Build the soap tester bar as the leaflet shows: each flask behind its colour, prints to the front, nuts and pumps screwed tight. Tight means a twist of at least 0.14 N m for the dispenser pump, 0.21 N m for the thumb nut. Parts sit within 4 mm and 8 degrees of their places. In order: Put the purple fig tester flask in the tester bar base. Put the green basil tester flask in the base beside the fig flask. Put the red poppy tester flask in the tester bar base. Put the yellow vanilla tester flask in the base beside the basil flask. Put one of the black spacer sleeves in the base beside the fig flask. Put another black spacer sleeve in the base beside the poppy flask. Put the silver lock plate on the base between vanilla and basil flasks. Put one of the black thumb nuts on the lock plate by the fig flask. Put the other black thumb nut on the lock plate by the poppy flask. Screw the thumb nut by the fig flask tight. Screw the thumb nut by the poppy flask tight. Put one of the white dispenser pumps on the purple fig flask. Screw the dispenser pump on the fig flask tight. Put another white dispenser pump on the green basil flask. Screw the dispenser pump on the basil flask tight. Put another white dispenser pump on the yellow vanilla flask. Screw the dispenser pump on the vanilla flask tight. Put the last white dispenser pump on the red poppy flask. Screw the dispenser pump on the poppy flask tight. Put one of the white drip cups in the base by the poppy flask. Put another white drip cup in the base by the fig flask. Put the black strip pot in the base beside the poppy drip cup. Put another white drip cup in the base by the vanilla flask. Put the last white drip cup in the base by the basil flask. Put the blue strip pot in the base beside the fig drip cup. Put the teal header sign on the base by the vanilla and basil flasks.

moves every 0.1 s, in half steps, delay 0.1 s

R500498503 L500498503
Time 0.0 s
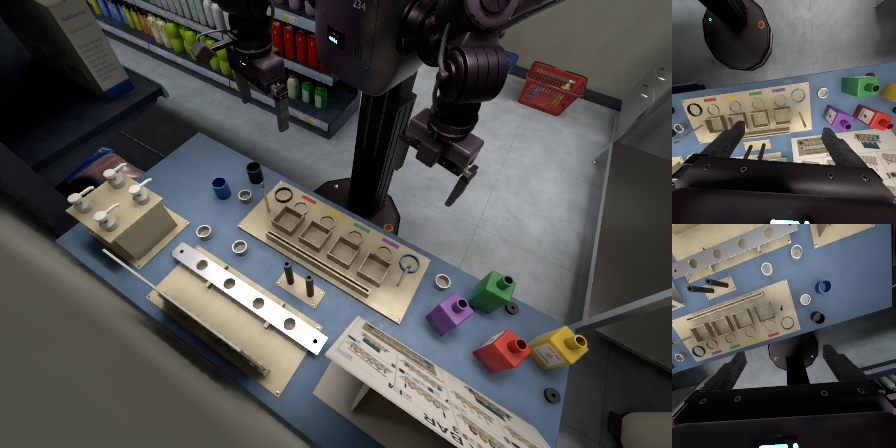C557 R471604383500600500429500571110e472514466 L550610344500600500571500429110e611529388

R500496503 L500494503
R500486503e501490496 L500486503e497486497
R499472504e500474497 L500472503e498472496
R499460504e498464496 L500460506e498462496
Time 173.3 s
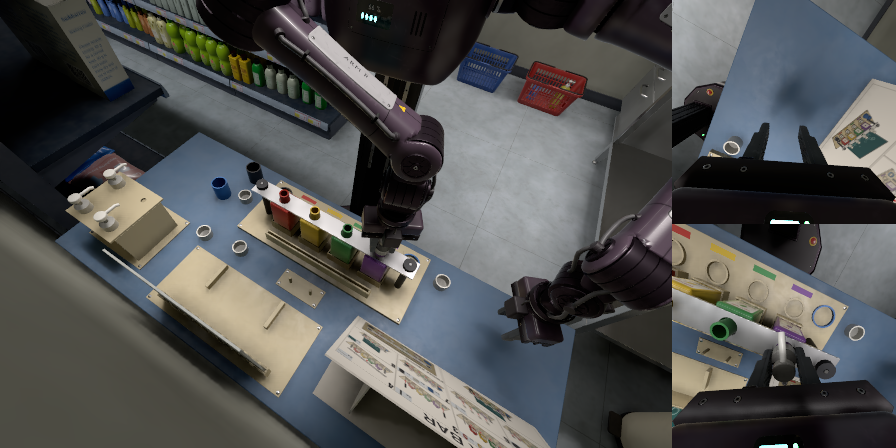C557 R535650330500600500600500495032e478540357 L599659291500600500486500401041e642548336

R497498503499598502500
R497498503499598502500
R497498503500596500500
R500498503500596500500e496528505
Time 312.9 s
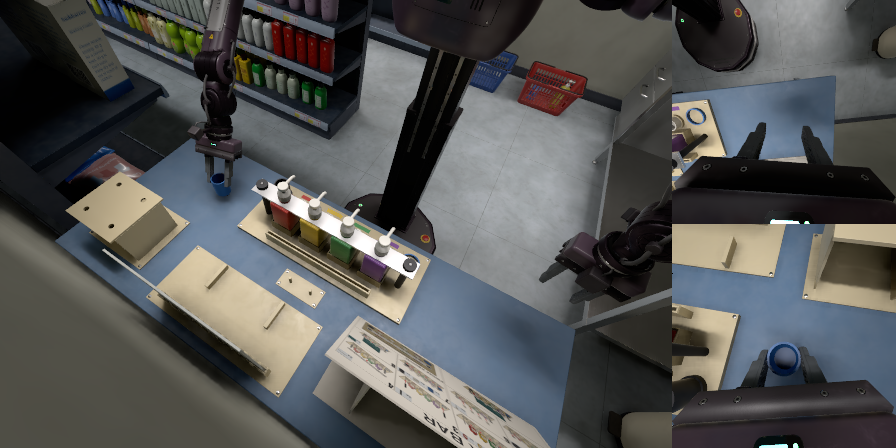C557 R429667390486587453404500529042e454561480 L618637303500600500573500431050e672546348

R587424494
R606440499500502500500
R618464504
R624484506
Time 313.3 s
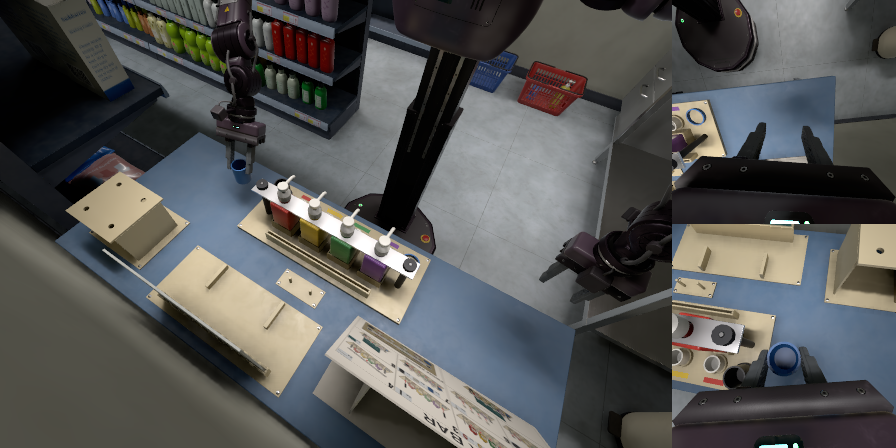C557 R450652389485587453405500530042e454553487 L619637303500600500573500432050e672546349

R628496502
R628500492e496532468
R625500478500502500500
R619498463
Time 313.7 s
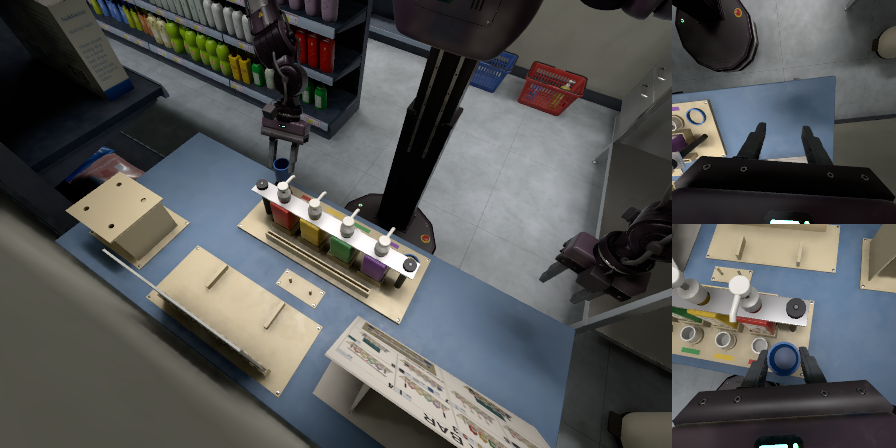C557 R477652388485587453405500531042e454557485 L618637303500600500573500431050e672547348

R615500449
R609500438498498499500
R604500431e530578391
R602498427500496500500e544578385
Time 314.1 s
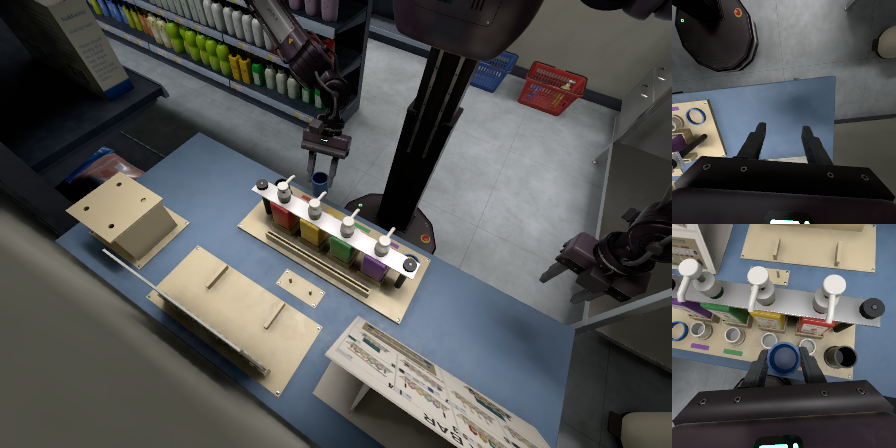C557 R502652376485587453405500531042e456573468 L618638303500600500573500431050e672546348

R602498424e564578389
R602500427e579572399
R602498427e588562404
R602498427e593548411
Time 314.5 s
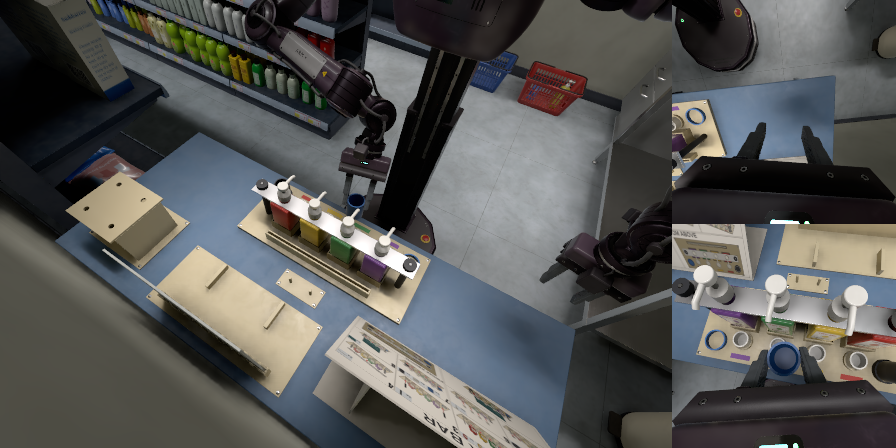C557 R525652359485587453404500529042e469589444 L619638303500600500573500431050e672546348

R601496426e594532412
R600498427e592514415
R592502434498502499500e581500425
R580508444498504499500e570488434
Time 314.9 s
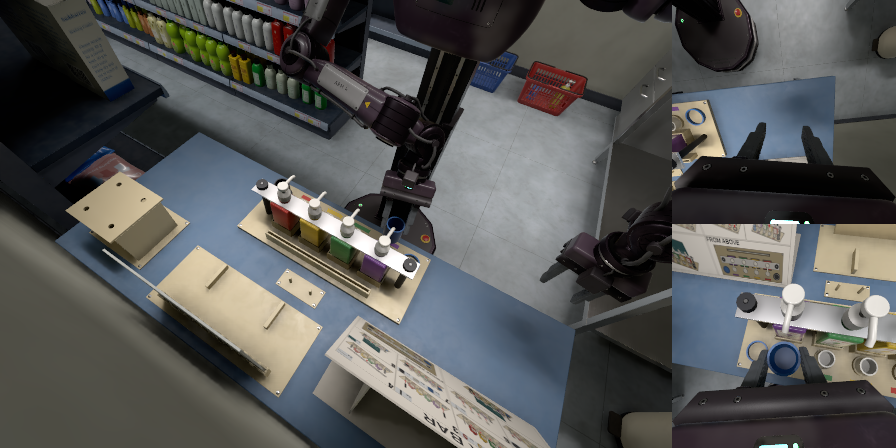C557 R547652342485587453404500530042e490597425 L619638303500600500573500431050e672547349

R558528463498504499500
R540548479498506499500
R518548492
R506536500498502499500
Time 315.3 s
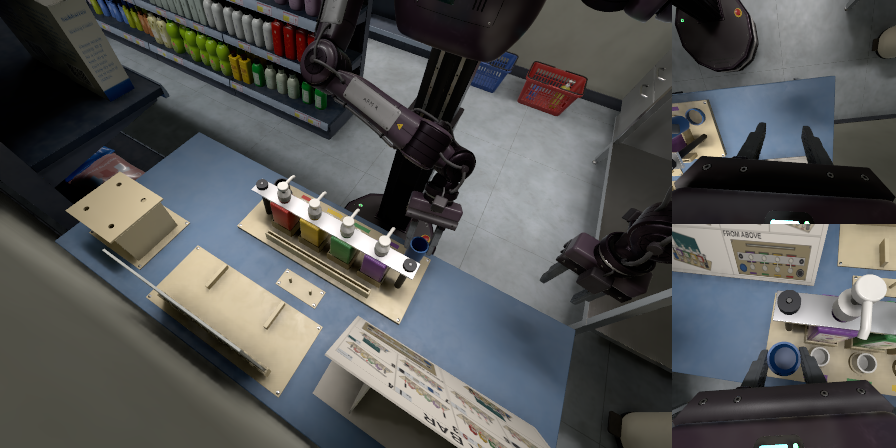C557 R559660334483587454406500534042e502595414 L619638303500600500573500431050e672546348

R499528502
R497522503
R497512503
hold
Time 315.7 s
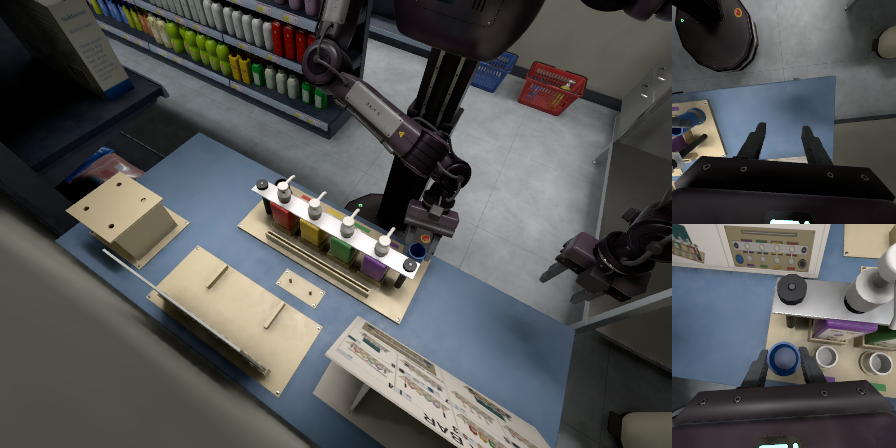C557 R559666334483587453406500534042e503594413 L618638303500600500573500431050e672546348

hold
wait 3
R499500507
hold
hold
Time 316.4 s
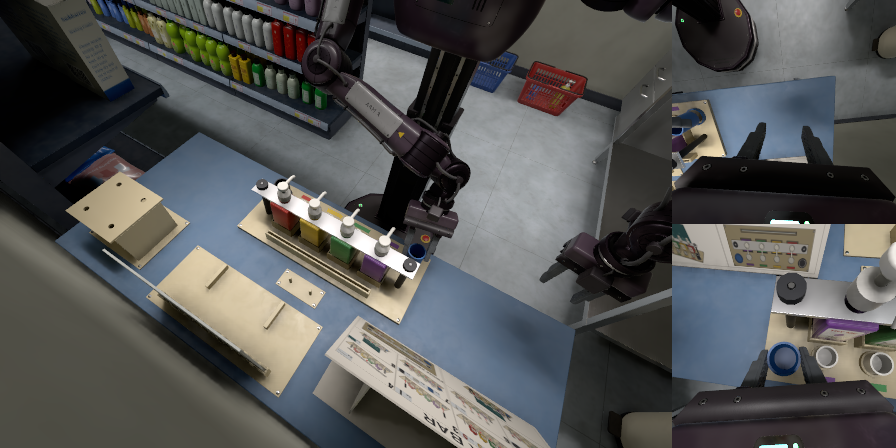C557 R559666334483587453406500534042e503594413 L619638303500600500573500431050e672546348

hold
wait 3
R497506500
R497516497
R498522499
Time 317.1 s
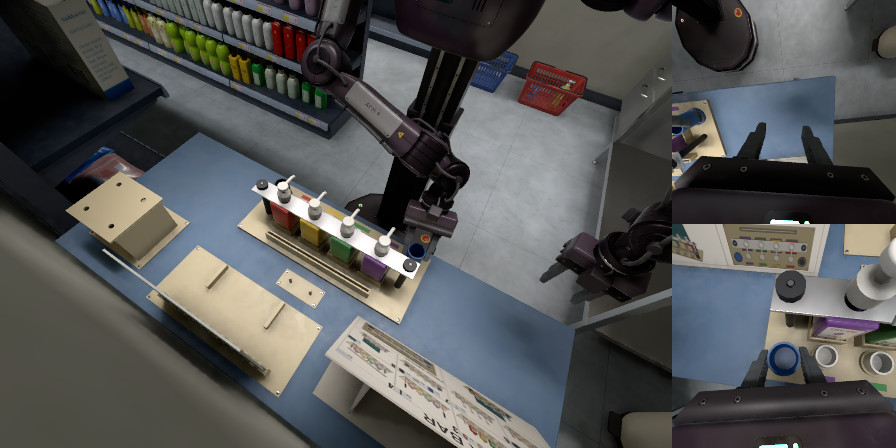C557 R559667334483587453406500534042e503594413 L619638303500600500573500431050e672546348

R499524502500500500514
R497518503
hold
hold
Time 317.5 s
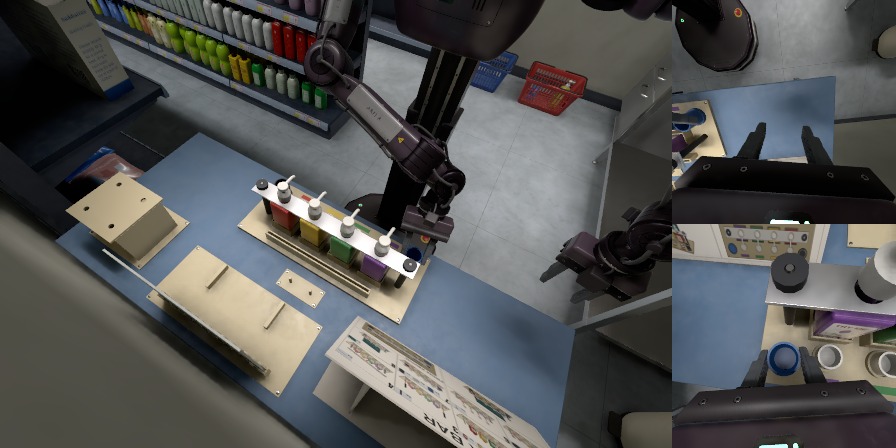C557 R559671334483587454406500534042e504594412 L619637303500600500573500431050e672547348

hold
R500498503
hold
hold
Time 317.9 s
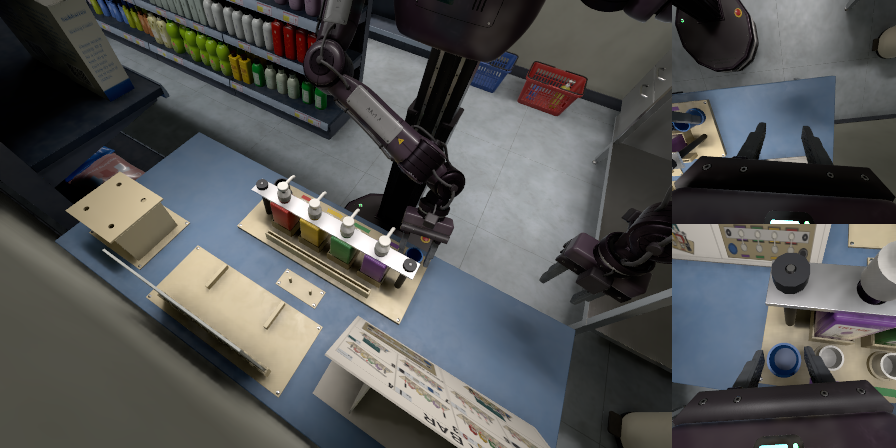C557 R559672334483587454406500534056e504594412 L619638303500600500573500431050e672546348

hold
R500498503
Re505512512
Re508524525
Re509526529
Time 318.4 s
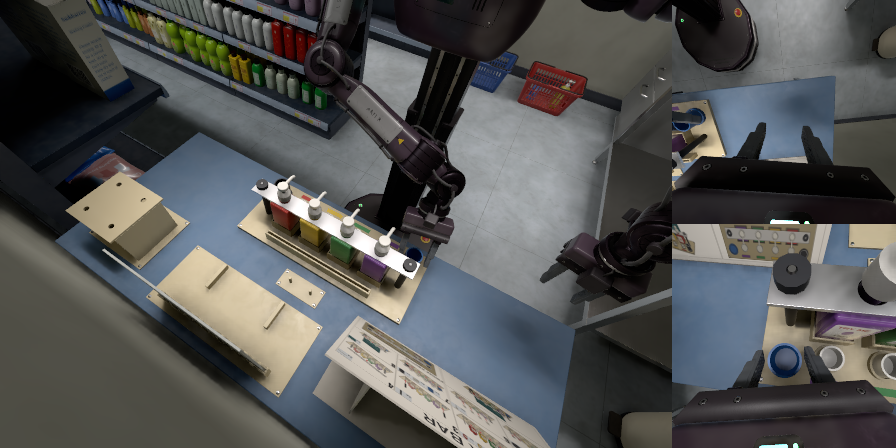C557 R559672333483587454406500534056e504595413 L619638303500600500573500432050e672546348

Re512524526
R497486503e509518521
R500460503e501510514
R499430502
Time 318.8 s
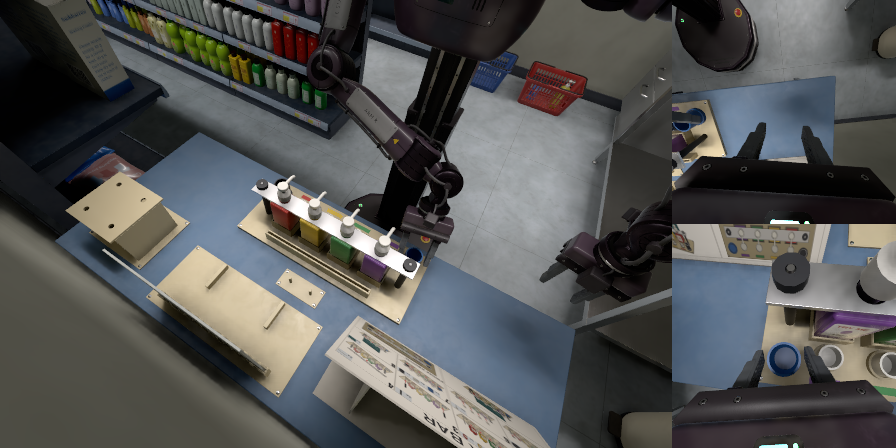C557 R559671334483587454406500534056e505600420 L619638303500600500573500431050e672546348

R499404502
R500386503
R500380503
R500392503
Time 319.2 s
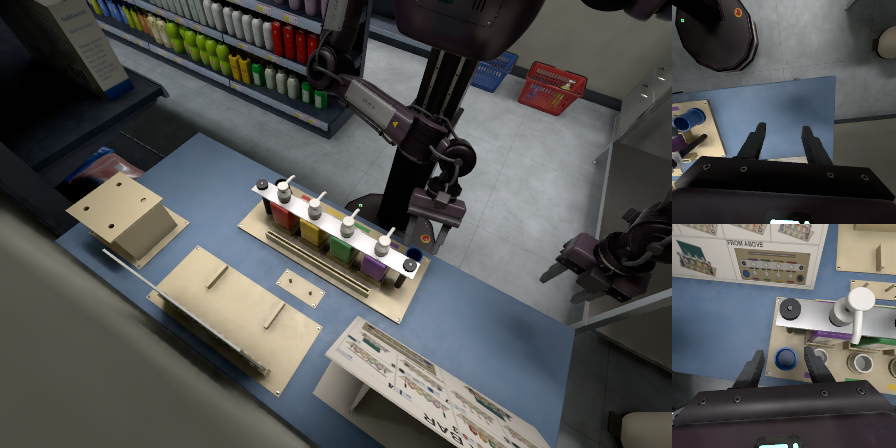C557 R559651334484587453406501534056e506603423 L619638303500600500573500431050e672546348

R500418503
R500446503
R499474502
hold
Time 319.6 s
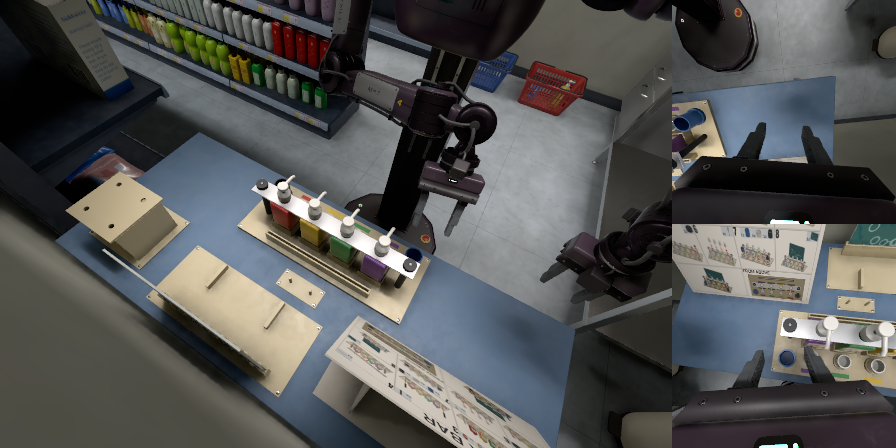C557 R559633334484587454406500534056e512605425 L619638303500600500573500432050e672546348

hold
hold
B502500500
B509500500
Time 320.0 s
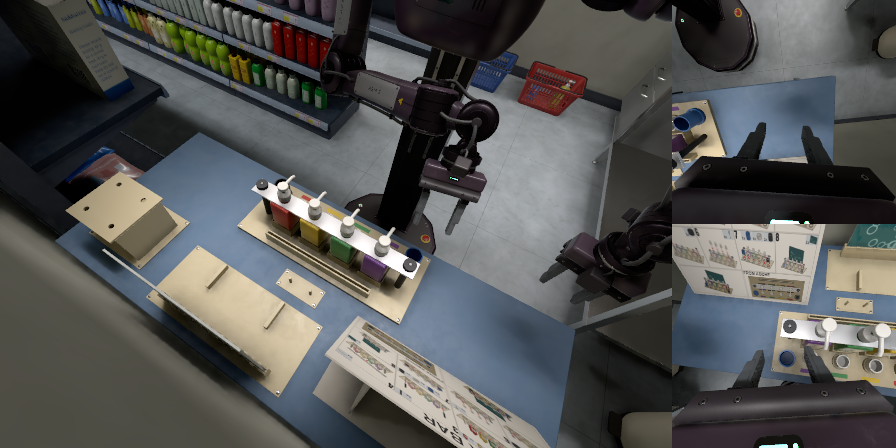C557 R559632334483587454406500534056e512605425 L619638303500600500573500431050e672546348

B520500500
B530500500
B537499500
B542499500
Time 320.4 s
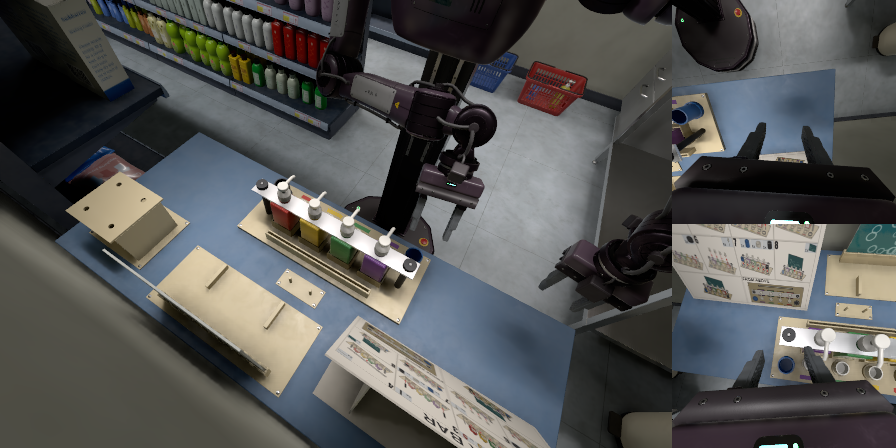C557 R555632328483587453406500534056e508605418 L615637297500600500573500432050e667547342

B545500500
B543500500
B538499501
B532499501
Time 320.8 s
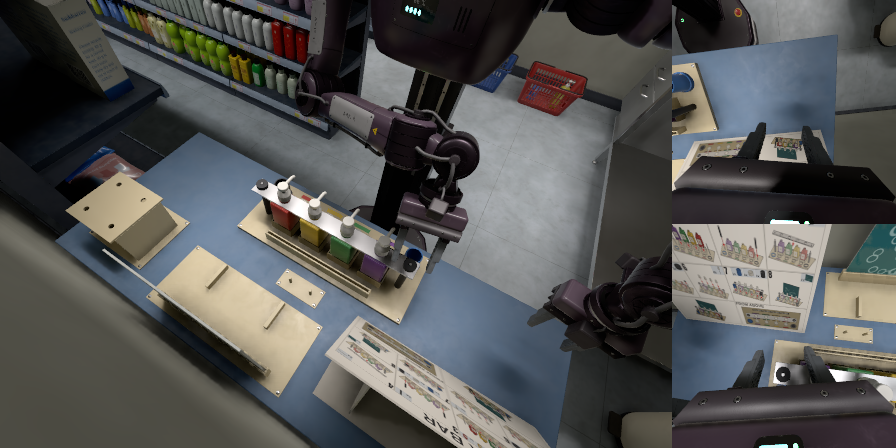C557 R544632310483587454406500534056e498605402 L604638280500600500573500431050e657546326

B523500500
B512500500
hold
hold
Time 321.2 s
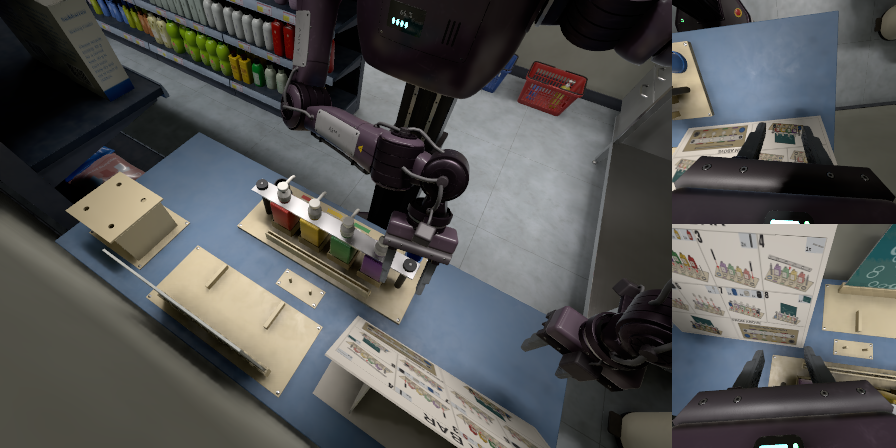C557 R539632302483587454406500534056e492605394 L598638271500600500573500432050e652546318

hold
hold
hold
hold
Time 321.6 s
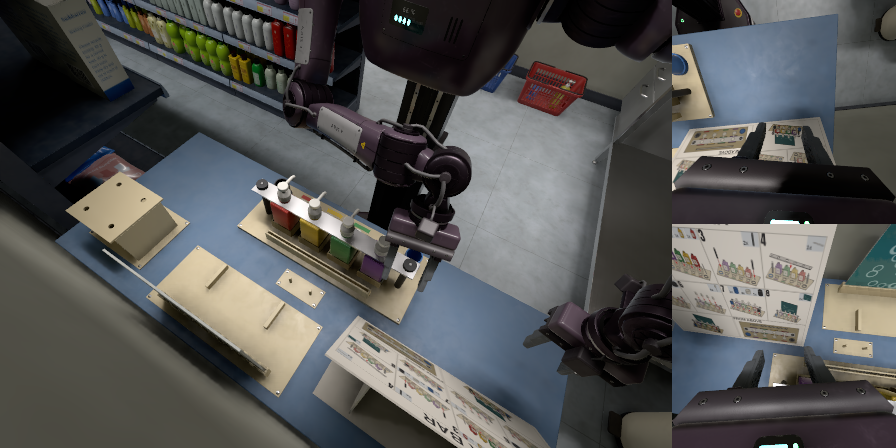C557 R540632303483587453406500534056e492605394 L599637273500600500573500432050e652546318

hold
hold
hold
hold
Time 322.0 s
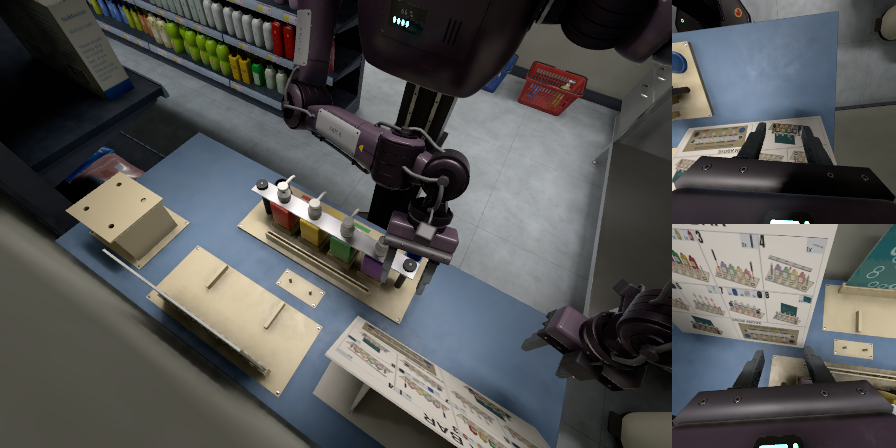C557 R539632302483587454406500534056e492605394 L599638272500600500573500432050e652546317

R503496481501480498494
R507494464504464498500
R505494476503474500500
R502496494e507488480
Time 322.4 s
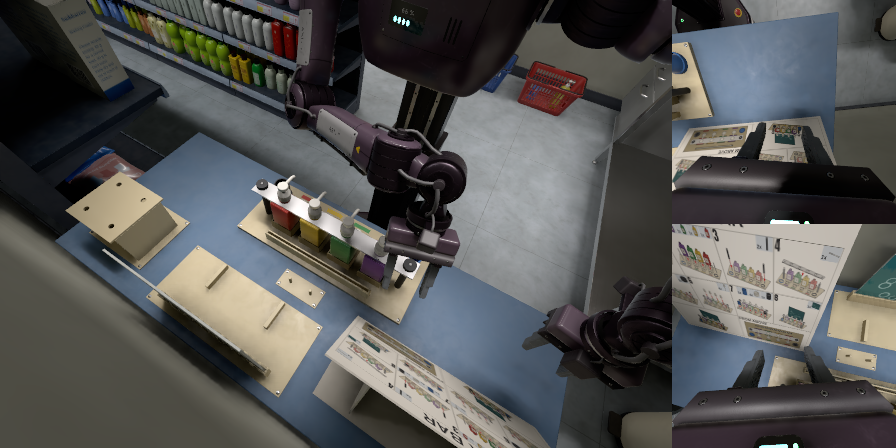C557 R540632298490588453402500521056e495605393 L599637272500600500573500432050e652546317

Re500486476
Re501486477
Re501486477
R499494486503480500490
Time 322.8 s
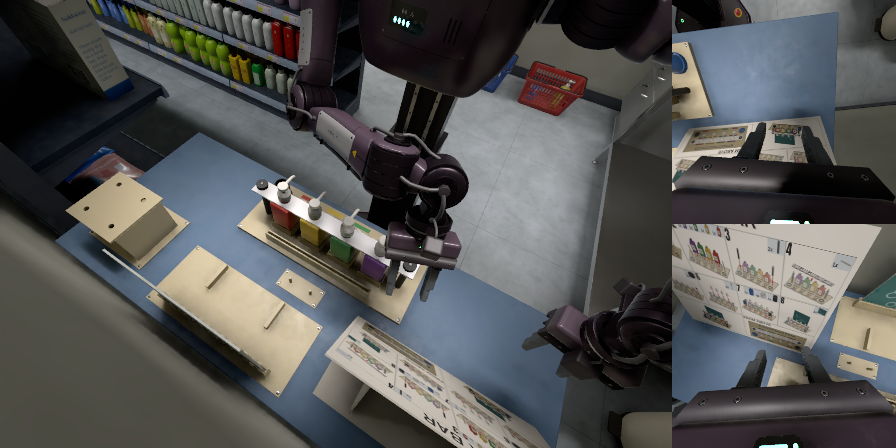C557 R541631297492588453401500517050e495603389 L599638272500600500573500432050e652546317

R498486459506446500500e499466455
R495480448510422501494e493450438
R481474455511410502500e487436433
R473472474509414502496e471428435
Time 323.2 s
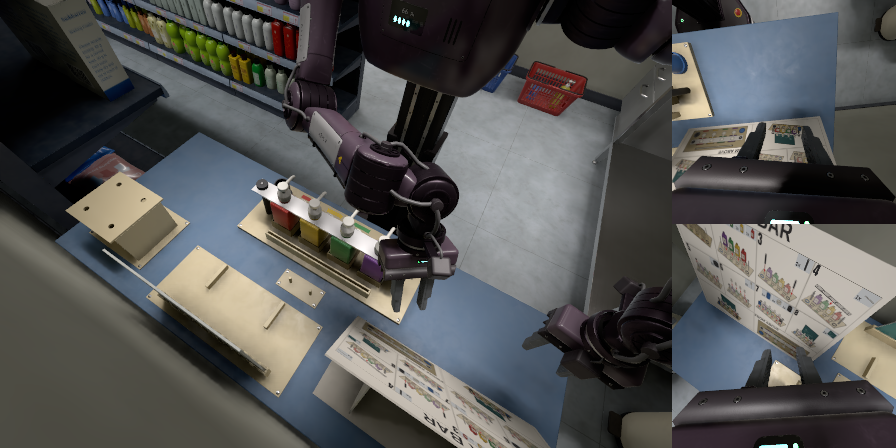C557 R540629289507590456402499482034e494596381 L599637272500600500573500432050e652546317

R468474494507430504500e443418443
R462476504506442505500e427404450
R455476509506442505500e426394460
R442472518506434505500e430382468
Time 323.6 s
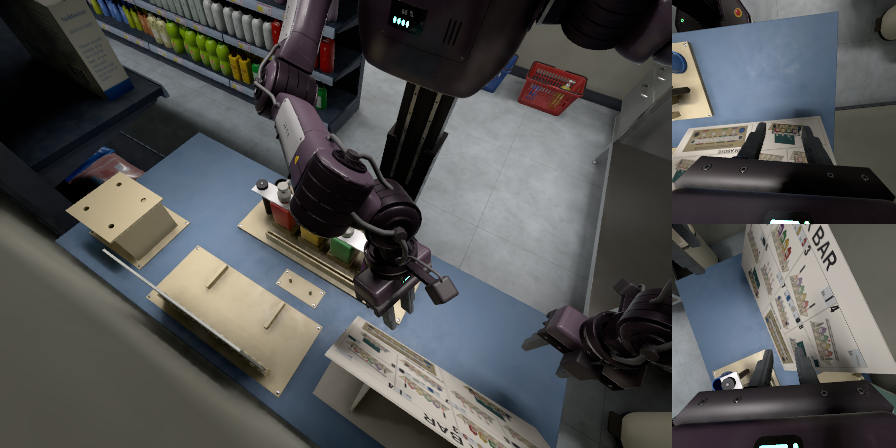C557 R534624285525593472427499432030e483579369 L599638272500600500573500432050e652546317

R427468527505428507500e440376475
R413464533505420510500e459368480
R404460538504412511500e479368487
R399456540501408511500e495380490
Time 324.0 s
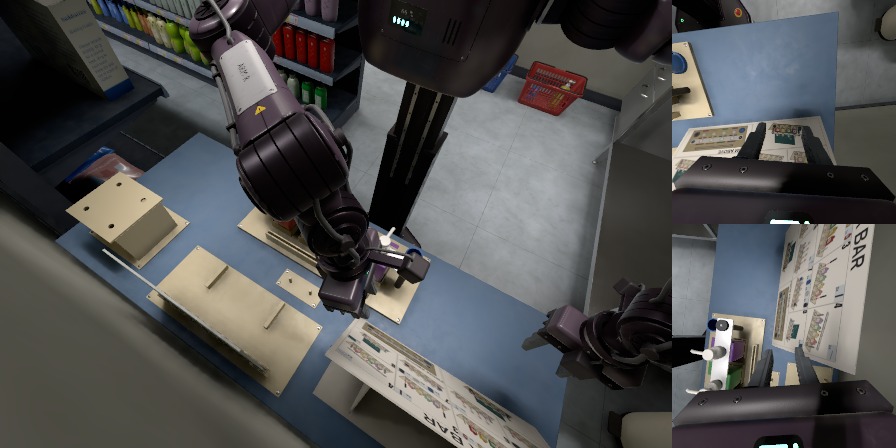C557 R518618290530595492473500404030e469553364 L599638272500600500573500432050e652546318

R399458540500408513500e512390495
R399458537498408511500e521396500
R401458536495406512500e525394508
R399460534494406510500e520406517
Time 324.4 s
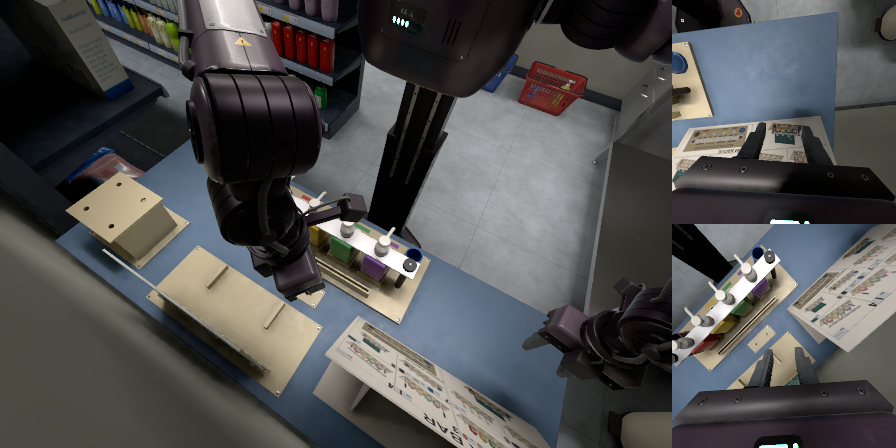C557 R496609297520598509542500409030e468528364 L599637272500600500573500432050e652546318

R395460536492408509500e506426524
R398464533491408508500e493448526
R403470527490408505500
R410486512490408502500e487482518
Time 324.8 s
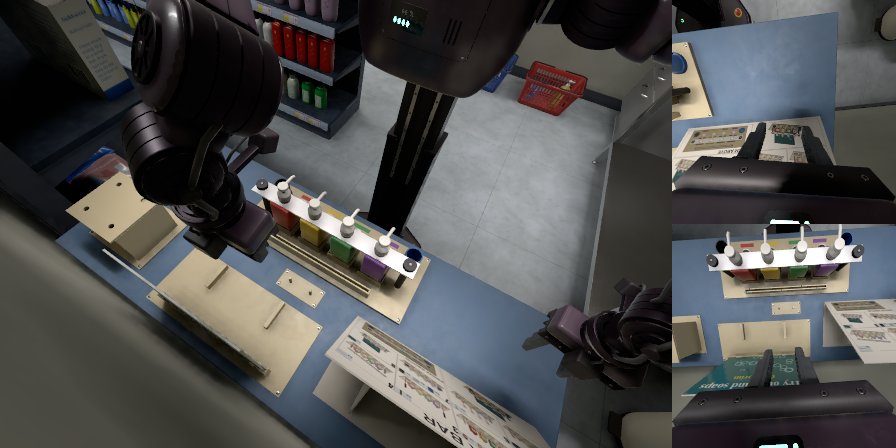C557 R474600304505599512591500458030e468510370 L599638272500600500573500432050e652546318

R419502499490406499500e481508507
R431520485490404499500e481532494
R436534476491406498500e487548484
R443542472494410498500e497558476
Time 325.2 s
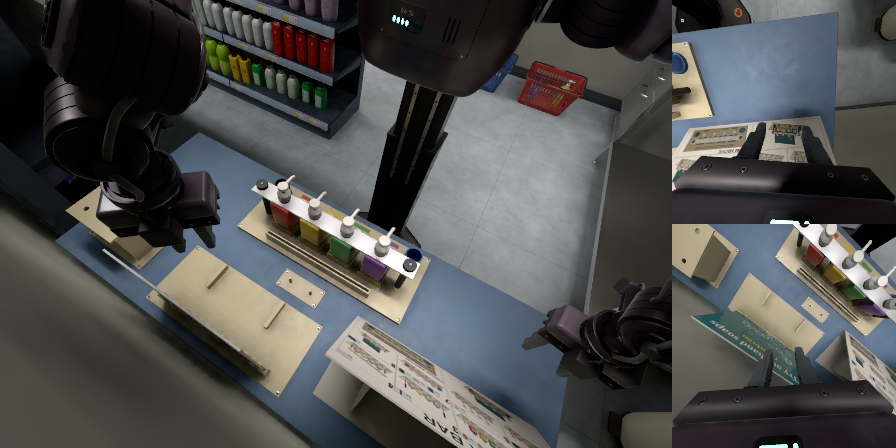C557 R456600303499600505596500528030e463509374 L599637272500600500573500432050e652546317

R448542471494416498500e504566471
R460536479494432498500e508562472
R474528488497452497500
R485522495498472499500
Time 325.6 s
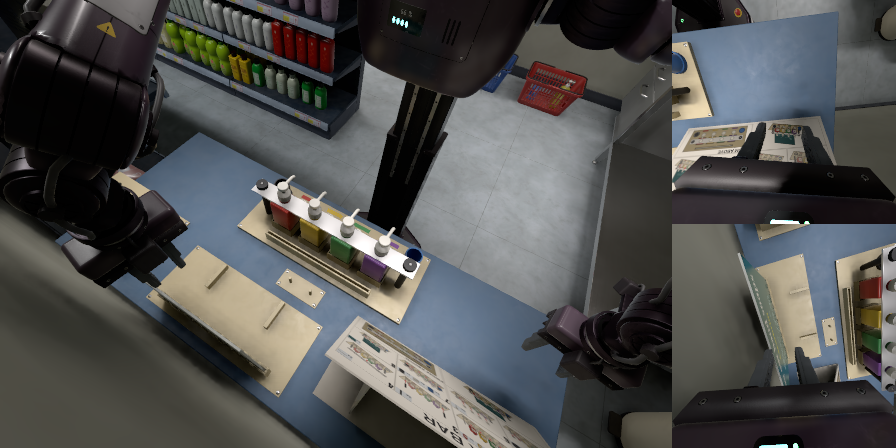C557 R444609296499600501563500578030e462521369 L599638272500600500573500432050e652546318

R496520502
R502514504
R500506506
hold
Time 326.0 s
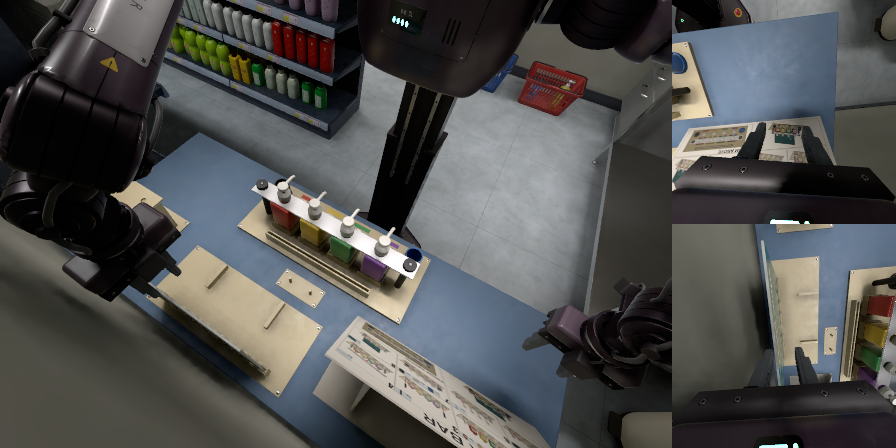C557 R443614295500600500552500585030e464525367 L599638272500600500573500432050e652546318

hold
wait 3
R501498508
hold
hold
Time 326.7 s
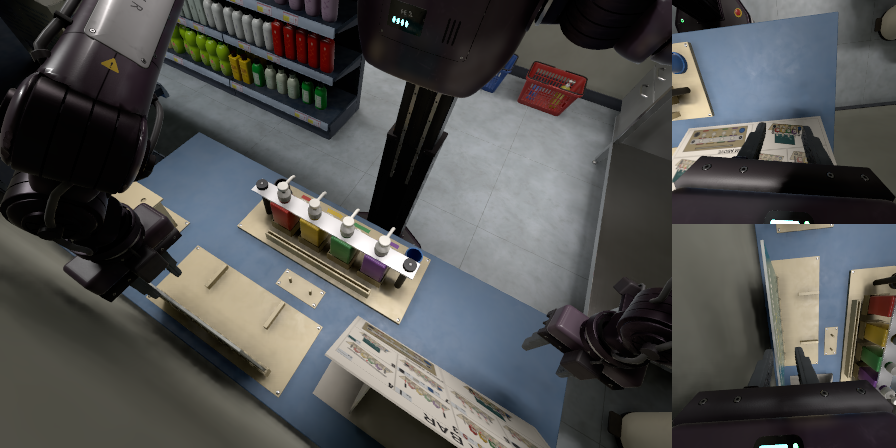C557 R443614295500600500553500585030e463525368 L599638272500600500573500432050e652546318

hold
hold
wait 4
R498500490
R497504476
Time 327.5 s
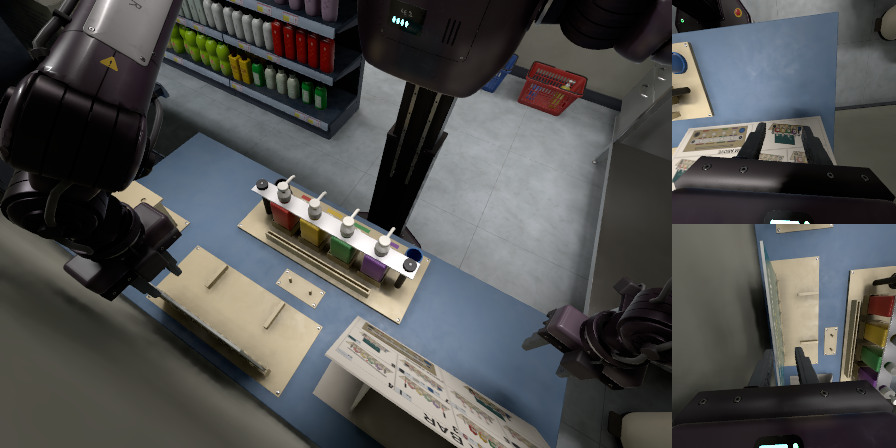C557 R443614295500600500553500585030e463525368 L599638272500600500573500432050e652546318

R500526482e543552468
R503548497e520550483
R499556507e508546491
R497550510497500500470e507544495
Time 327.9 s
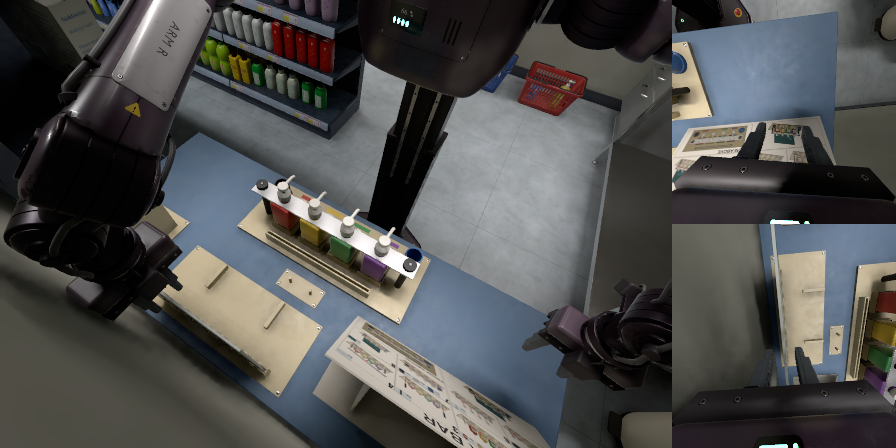C557 R443619290500600500553500585030e470533362 L599638272500600500573500432050e652546318

R499530510e507532495
Re508516497
R502500507
hold
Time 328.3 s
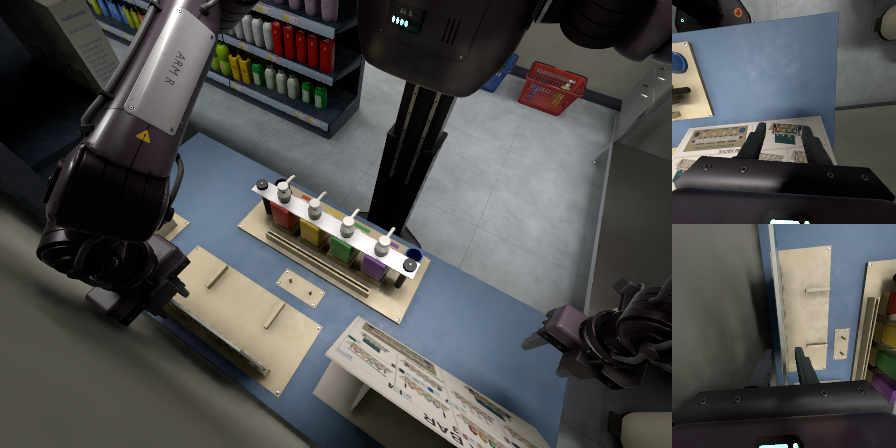C557 R442627291500600499553500585030e470538362 L599638272500600500573500432050e652546318

hold
hold
hold
hold
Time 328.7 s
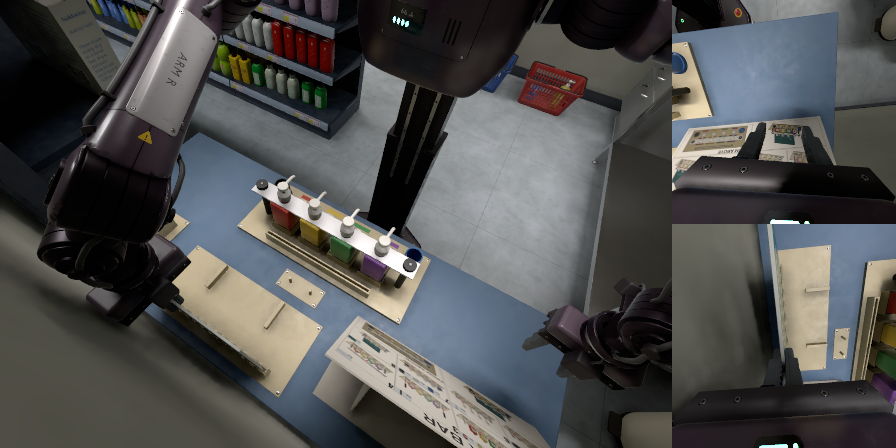C557 R442627291500600500553500585004e470538362 L599638272500600500573500432050e652546318

hold
R500476506
R500452506
R499438507
R502438510
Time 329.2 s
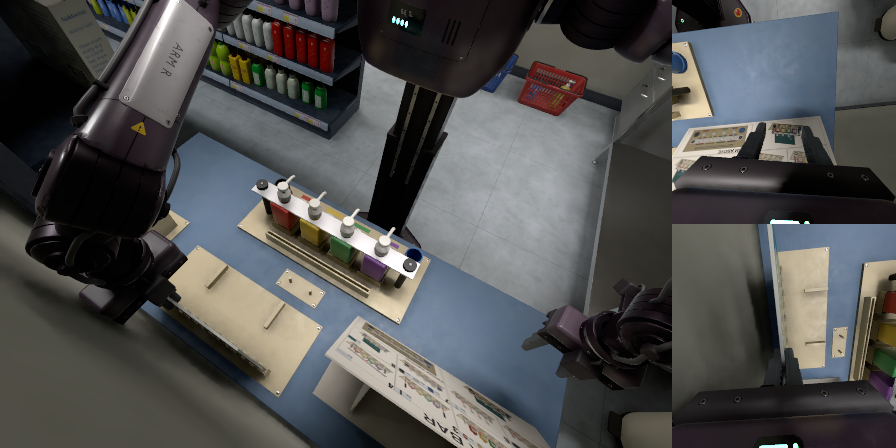C557 R442622291500600500553500585004e469535362 L599638272500600500573500432050e652546318

R508442512
R519450521
R540466540503502500500
R558478555502500501500
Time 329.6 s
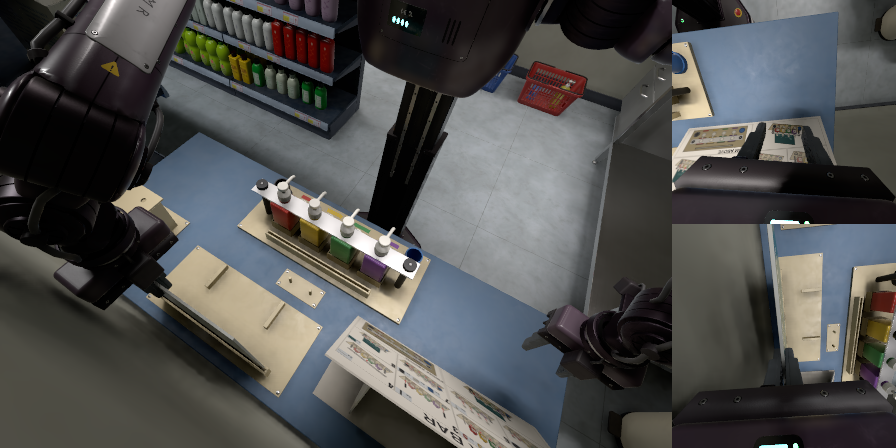C557 R444610292500600499553501585004e466525366 L599638272500600500573500432050e652546318

R570488563
R576490565502500501500
R577494564
R577496561503500500500
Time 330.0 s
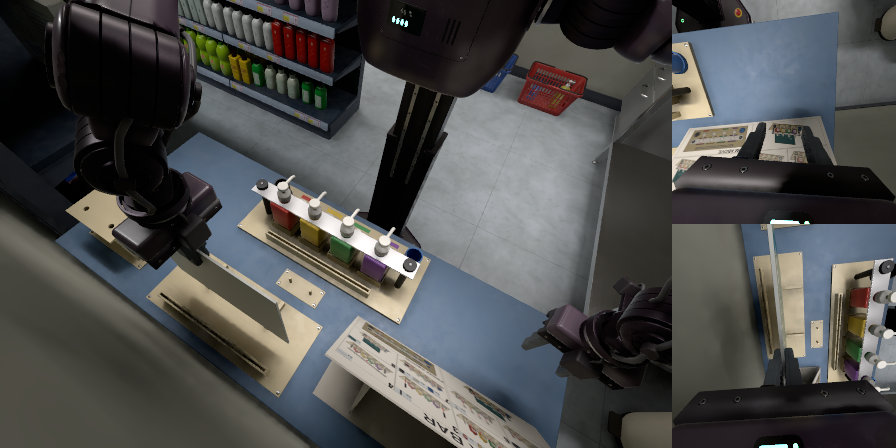C557 R458607304498600500553501585004e455517377 L599637272500600500573500432050e652546318

R577496561503500500500e489486519
R576496562e498476514
R574496564502500501500e505474510
R574496564e506482505
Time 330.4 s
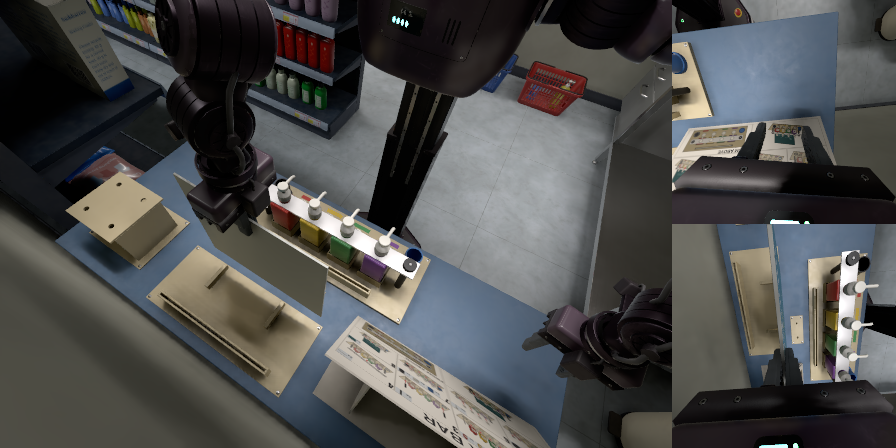C557 R475606317497600501553501585004e451513382 L599638272500600500573500432050e652546318

R573494563502500501500
R570496560
R559504551502500501500
R545514539
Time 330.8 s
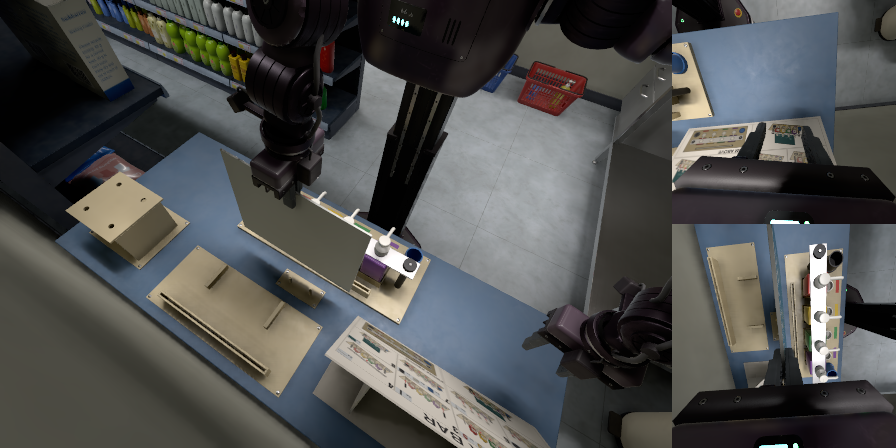C557 R491606330495600502553501585004e451510384 L599638272500600500573500432050e652546318

R527520524
R509524511
R500524506
R499520504
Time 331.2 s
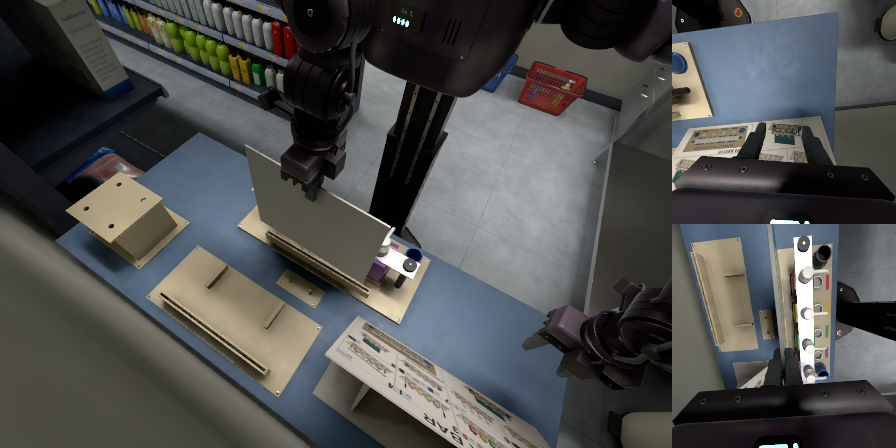C557 R498610335495600502553501585004e452512382 L599638272500600500573500432050e652546317

R500510503
R500502503
hold
hold
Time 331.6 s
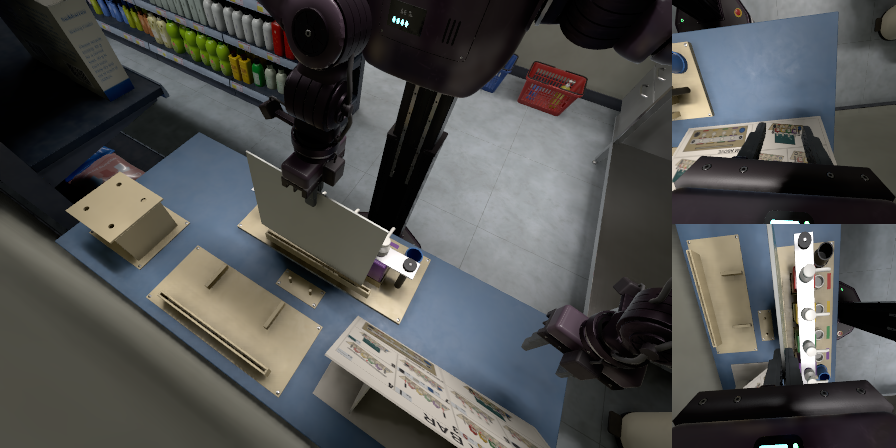C557 R498613335495600502553501585004e452514381 L599638272500600500573500432050e652546318

hold
hold
R497498503
R497498500
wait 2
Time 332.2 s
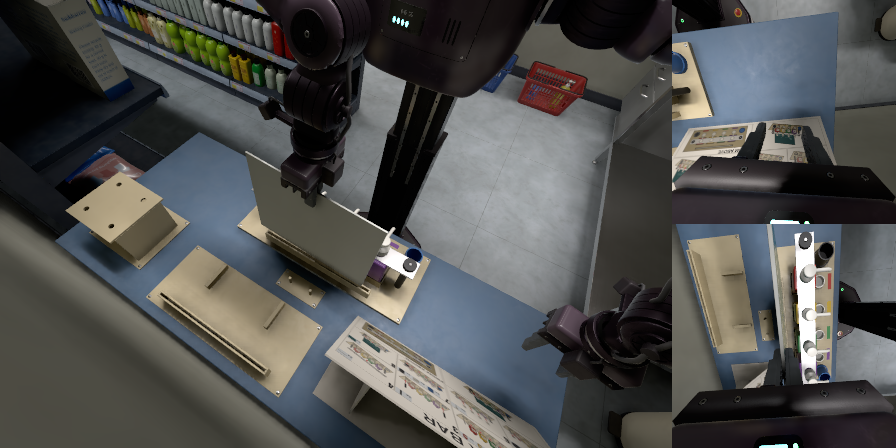C557 R497613335495600502553501585004e452514381 L599638272500600500573500432050e652546317

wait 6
R499500502
R499504502502500501500
R499508504
R499508504
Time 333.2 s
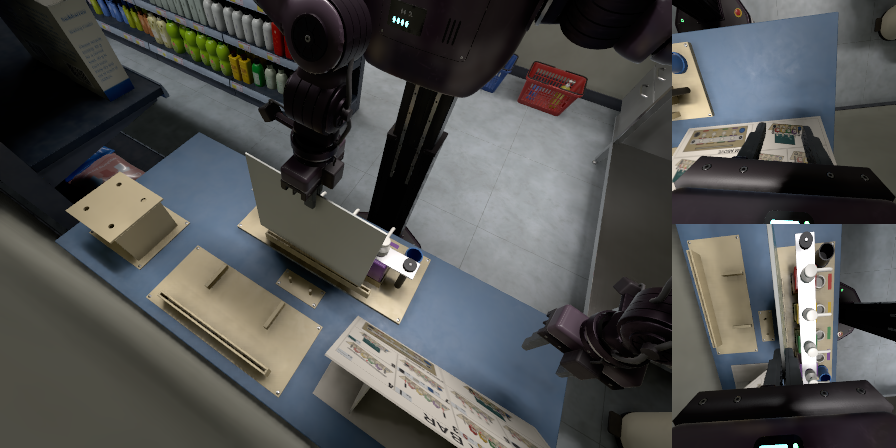C557 R497614335494600503553500585004e453514380 L599638272500600500573500432050e652546318

R500506503
R502502501
R501500498
R501500496
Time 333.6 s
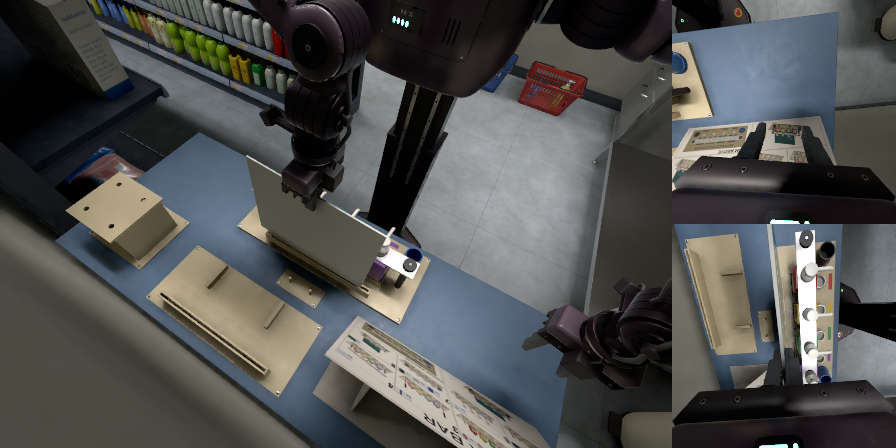C557 R497616334495600503553500585004e453515379 L599638272500600500573500432050e652546318

R507500501
R513500506497500500500
R514500502
R511502494
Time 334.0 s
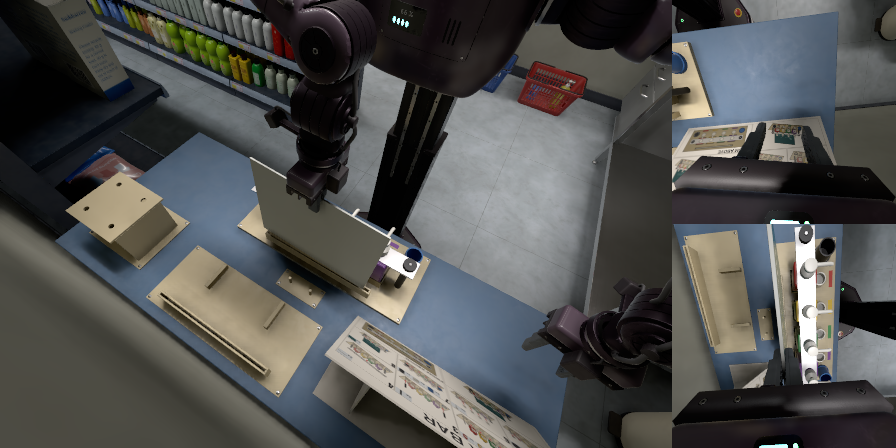C557 R499616334494600502553501585004e454515378 L599638272500600500573500432050e652546318

R511504491
R508506494500500497500
R500506503498500496500
R493506508495500493500
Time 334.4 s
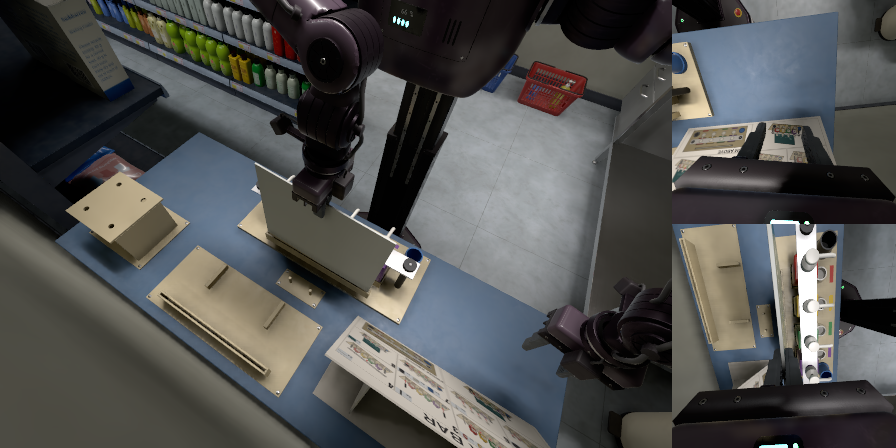C557 R501618332495600503553500585004e456516376 L599638272500600500573500432050e652546317

R491508511494500492500
R491508511495500493500
R493508508
R495510506
